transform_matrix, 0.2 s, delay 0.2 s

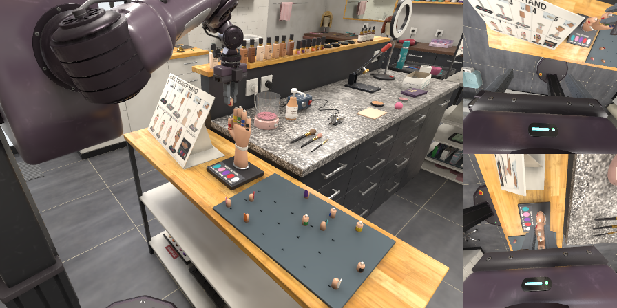R 585 46 1110, 0 0 -100, 100 -10 0, 17. L 442 246 1278, 0 0 -100, 0 -100 0, 110. Base. Camera -78 -618 1437, 61 61 -51, 71 -71 1
right matrix: 0.096 0.995 -0.003 0.585 0.995 -0.096 -0.004 0.046 -0.004 -0.003 -1.000 1.110; gripper: 0.017
left matrix: 1.000 0.000 -0.001 0.442 0.000 -1.000 -0.001 0.246 -0.001 0.001 -1.000 1.278; gripper: 0.110
base: 0.000 0.000 0.000

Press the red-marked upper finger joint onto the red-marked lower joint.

right matrix: 0.090 0.996 -0.001 0.586 0.996 -0.090 -0.004 0.046 -0.004 -0.001 -1.000 1.074; gripper: 0.000
left matrix: 1.000 0.000 -0.002 0.443 0.000 -1.000 0.000 0.246 -0.002 0.000 -1.000 1.278
